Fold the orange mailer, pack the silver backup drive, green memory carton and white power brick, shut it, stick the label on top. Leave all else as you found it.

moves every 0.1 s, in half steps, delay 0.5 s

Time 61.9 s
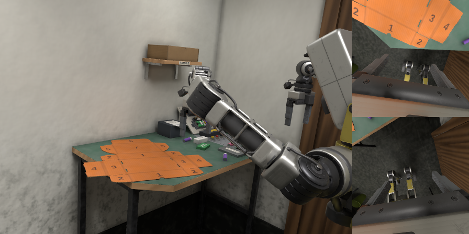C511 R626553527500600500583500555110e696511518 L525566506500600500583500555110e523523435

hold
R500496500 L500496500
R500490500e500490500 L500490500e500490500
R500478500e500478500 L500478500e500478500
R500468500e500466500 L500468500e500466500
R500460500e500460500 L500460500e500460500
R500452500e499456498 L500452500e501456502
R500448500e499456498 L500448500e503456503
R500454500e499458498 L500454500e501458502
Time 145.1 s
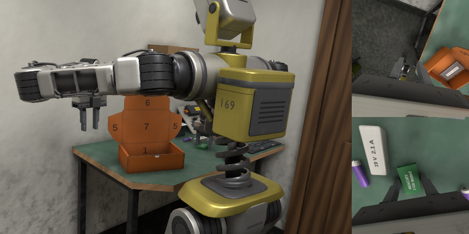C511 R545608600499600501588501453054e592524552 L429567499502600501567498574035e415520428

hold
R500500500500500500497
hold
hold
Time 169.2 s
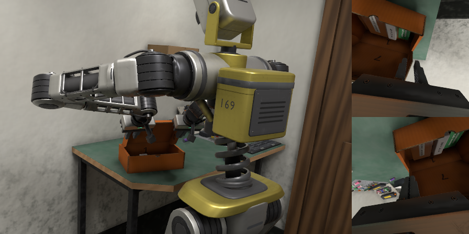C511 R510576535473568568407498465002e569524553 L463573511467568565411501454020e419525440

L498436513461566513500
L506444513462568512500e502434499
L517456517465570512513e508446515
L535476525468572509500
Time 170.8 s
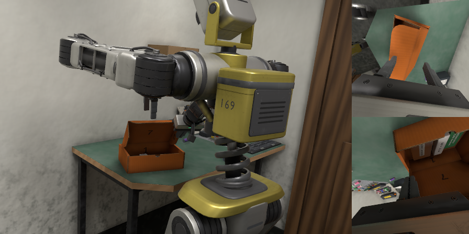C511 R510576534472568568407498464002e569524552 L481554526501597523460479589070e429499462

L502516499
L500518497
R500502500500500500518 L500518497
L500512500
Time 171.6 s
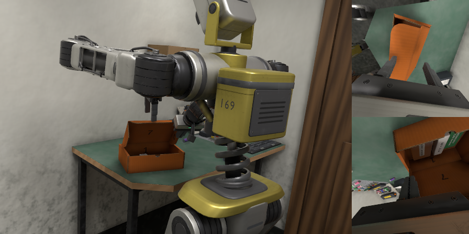C511 R510576534472568568407498464002e569524553 L481557526502597523461479590070e428501462

R530484495501510492500e480462502 L499502498
R545490509493514480500e497450503 L502506496
R555496523483516472500e535454509 L503512492
R552506550470508481500e607458515 L505520488
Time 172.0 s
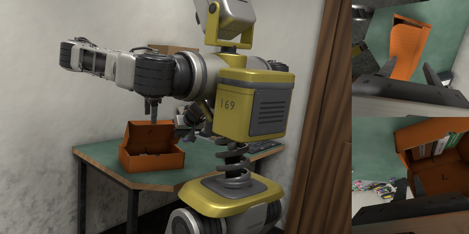C511 R510576534472568568407498464020e567521553 L481558525502597523462479590070e428502462

R539514575459496496500 L507528486
R513522584453490504500 L507530486
R485528583450488507500 L507530486
R460532575451486508500 L505530488
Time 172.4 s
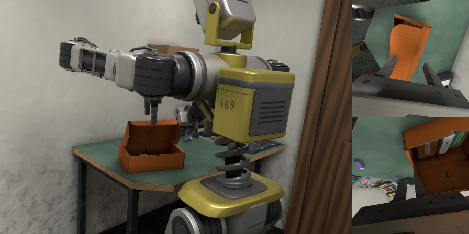C511 R517573533482571568404504471020e564512553 L481559525502597523461479590070e428502462

R442534570453486510505 L504530489
R435536565454488508500 L503530492
R431536558456488507538 L503530492
R422538529466490506500 L503530492
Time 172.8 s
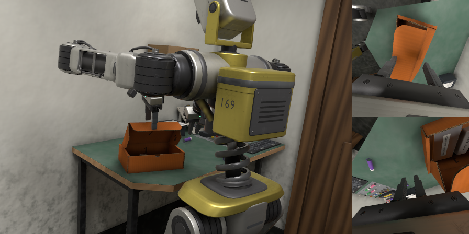C511 R524576549488590541405501468020e596505553 L482565522502597523462479590070e427505461

R412542497478492506540 L503530495
R411546469491496502540 L498530504495500497500
R414546453497498500540e411522493 L495530512489500496500
R420546445500498500540e419522489 L490526519493500498500e512508511
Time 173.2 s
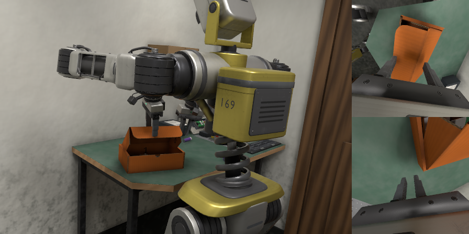C511 R512584565480598505409483463020e590510554 L483571520502597523461479590070e427508461

R431544446500500500500 L489524523
R461528462 L488518529495500497497
R489512478 L490518528490500495509
L492518518503500500500
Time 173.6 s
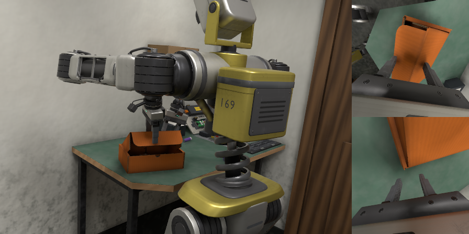C511 R494593563476597490411474462060e571517554 L483577519503598520461483591070e428512462

R504504489 L498520504517500507500
L502520496525498510500
L502518493525498510500
L505512490504500502500
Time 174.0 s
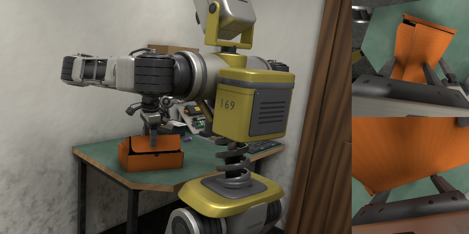C511 R482600555476597490411474463100e562520552 L481582524505599515461488591070e430514465

L505506488481500490500
L507510486470500487500
L507518483467500486500
L508522485468500485500
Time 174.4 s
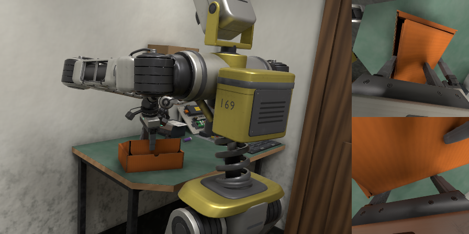C511 R482600555476597491411474463100e562520552 L481586524500597525462477589070e429516463

L507524486471500485500
L503522492481500490500
L503516495
L503514495
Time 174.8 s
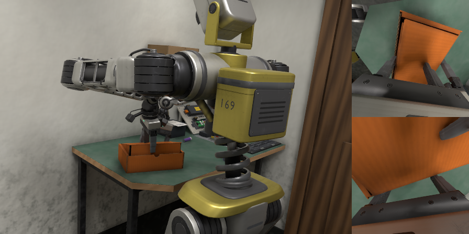C511 R482600554476597490411474463100e562521552 L482587522504598517461486591072e430516464

hold
hold
R495478510 L501482492503502500500
R493450519500498500500 L495450488511504504500
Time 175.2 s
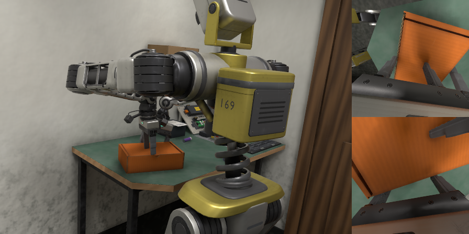C511 R482600554477597490411474462100e562521552 L483590521512599500461505592069e432519466

R495422518505490503500 L474436483514516504500
R503412516514480504497 L455448473510528502500
R518422532525466504500 L443464468506536500500e462472445
R532442552535452507485 L438474466503538500500e465476442
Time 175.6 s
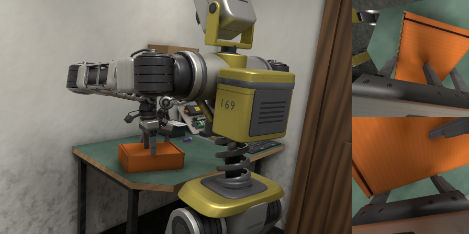C511 R482600554477597490411474462100e562521552 L483590521511599500461504592070e432519466

R544468568539444505500 L440478468501538502500
R549486574542442506486 L440480468501538502500
R550496576542442506500 L437480468503538500500
R549496577544442504485 L437480468503538500500
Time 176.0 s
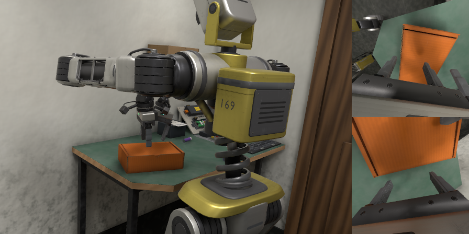C511 R482585558476597493415475454097e564513553 L478580516509599508472495596070e426512459

R549496577544442501500 L438480466503538500500
R550496576546444497485e556494494 L438480466504538502500e491498468
R550496576549446495500 L438480466504538502500e491490447
R549496577550446493496 L443482468503534500500
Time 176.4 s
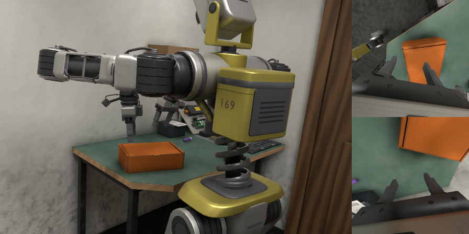C511 R490577571471595510441490420068e576507555 L464574509511599507500493600070e419508446

R553500579550448491500 L464488481500522500500
R556504582550452488500
R557510583546456486500
R554512583543460486500
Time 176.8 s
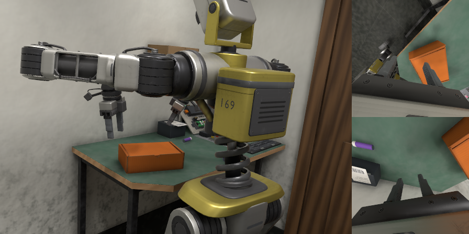C511 R502576588462589526481520404038e589507554 L450570502512599506529490595070e415507433

R553514581543464486500e509504498
R550518576539468487500e500506500
R529508549525482492500
R512504516510494496500
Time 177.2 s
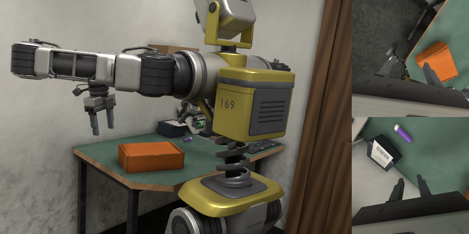C511 R515576607453577543523558422034e601509552 L442567498513599505544489589070e414506426

L499500498
hold
hold
hold
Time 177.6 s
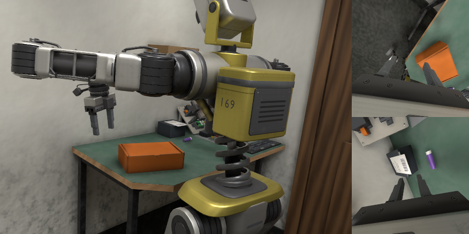C511 R525579623449569551545573448034e602510552 L442567498513599505544489589070e414505426

R488522516
R477544531
R469548538
R468540536
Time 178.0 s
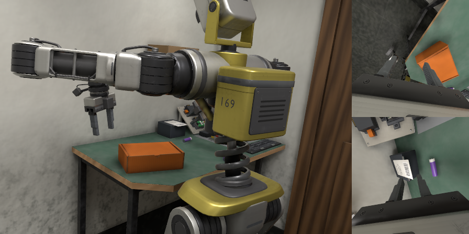C511 R526579625448567553547574452034e602510552 L442567498513599505544490589070e414505426

R471526531
R479512524500500500497
R486500515
R494494505500500500467
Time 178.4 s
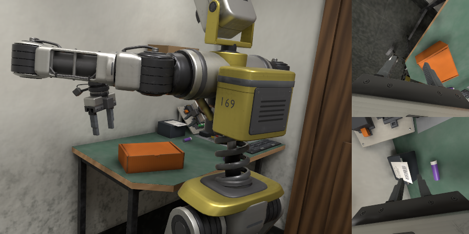C511 R522586630448567553547574452034e593516553 L442567498513599505544490589070e414505426

R497488503
R500486503
R504502499 L500502503500500500500
R506500495
